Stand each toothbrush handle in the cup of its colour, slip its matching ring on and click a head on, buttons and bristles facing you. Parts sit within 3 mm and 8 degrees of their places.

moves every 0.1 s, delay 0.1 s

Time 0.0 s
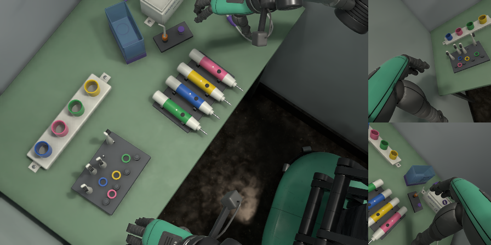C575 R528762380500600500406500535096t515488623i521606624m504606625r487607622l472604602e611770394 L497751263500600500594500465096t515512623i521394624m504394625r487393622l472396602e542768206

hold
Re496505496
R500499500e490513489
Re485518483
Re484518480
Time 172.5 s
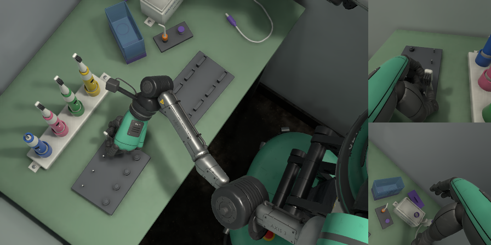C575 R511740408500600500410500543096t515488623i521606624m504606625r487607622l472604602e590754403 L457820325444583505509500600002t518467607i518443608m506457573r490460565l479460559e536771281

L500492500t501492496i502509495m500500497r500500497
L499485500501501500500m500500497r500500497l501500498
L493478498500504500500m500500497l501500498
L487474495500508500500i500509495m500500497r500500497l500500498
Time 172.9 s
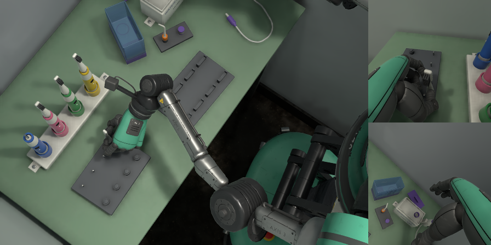C575 R511740408500600500410500543096t515488623i521606624m504606625r487607622l472604602e590754403 L456816326444583507511499599002t518466606i520443608m506457569r490460562l479460555e535772280

L483475494500513500500
L484479494500516500500m500500497r500499497l500500498
L485481494500518500500
L485482494500519500500m500500497r500499498l500499498
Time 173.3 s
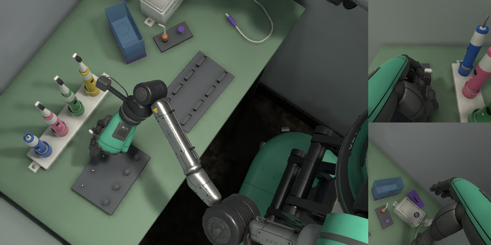C575 R511740408500600500410500543096t515488623i521606624m504606625r487607622l472604602e590754403 L450806324447583517530500595002t518467607i518443609m506457566r490460559l479460553e531772271

L485483494500518500500e491497471
L485483495500518500500
L485482495500519500500m500499499r500499499l500499499
L485483495500519500500
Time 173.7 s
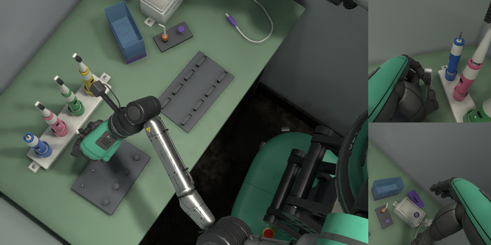C575 R511740408500600500410500543096t515488623i521606624m504606625r487607622l472604602e590754403 L443798322454583531556500583002t518467607i518443609m506457564r490459557l478459552e527771260

L485483494501518501500
L484483495501518501500m500499499r499499499
L484483495500518500500
L484482495500518500500
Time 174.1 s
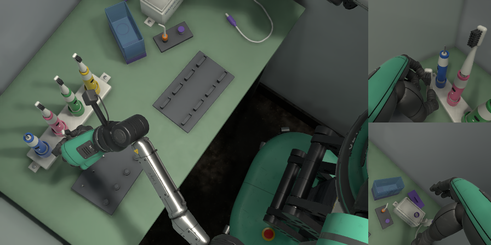C575 R511740408500600500410500543096t515488623i521606624m504606625r487607622l472604602e590754403 L436790320465583544578500562003t518467607i518443609m506455562r490458556l478459551e524768248

L484482495500518500500
L484483495500519500500e493487485
L484483495501519500500e493485487
L484483495501518500500
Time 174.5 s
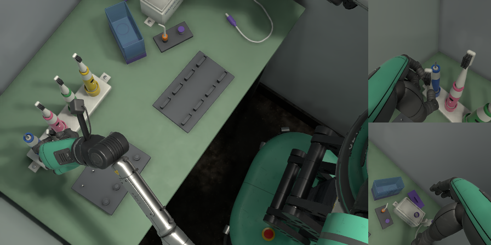C575 R511740408500600500410500543096t515488623i521606624m504606625r487607622l472604602e590754403 L431783319477583551591500541003t518467607i518443609m506455562r490458556l478459551e522764244

L484482495500518500500
L484484495500518500500
L483483495500518500500
L483483496500518501500
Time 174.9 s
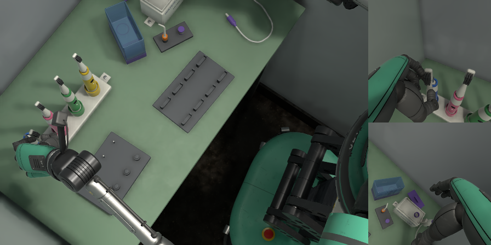C575 R511740408500600500410500543096t515488623i521606624m504606625r487607622l472604602e590754403 L424776317492583556599500515003t518467607i518443609m506455562r490458556l478459551e519758242

L481482496500515501500
L481484497500512500500
L487492500500507500500
L495503503
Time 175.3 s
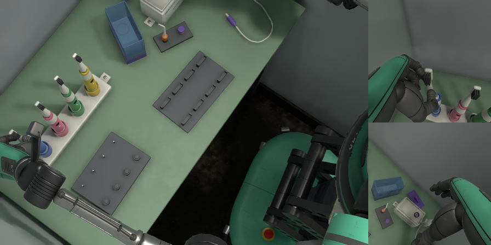C575 R511740408500600500410500543096t515488623i521606624m504606625r487607622l472604602e590754403 L416769315503582557600500495003t518467607i518443609m506455562r490458556l478459551e515748249

L499505502
hold
L500500500
hold
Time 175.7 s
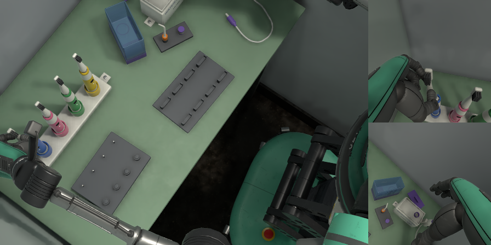C575 R511740408500600500410500543096t515488623i521606624m504606625r487607622l472604602e590754403 L416770316503582557600500494003t518467607i518443609m506455562r490458556l478459551e514747251

L500500501500500501500
L500503504500503502500
L500506507500506502500
L499506510501507502500
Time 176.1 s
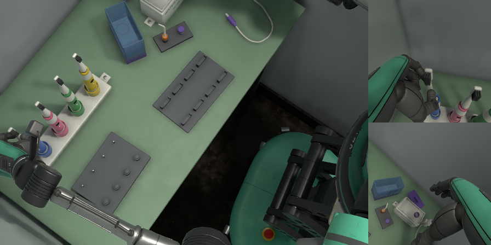C575 R511740408500600500410500543096t515488623i521606624m504606625r487607622l472604602e590754403 L416772318504582556599502490003t518467607i518443609m506455562r490458556l478459551e514746253

L499505509501506502500
L500505505500504501500
L500505501
L500505500
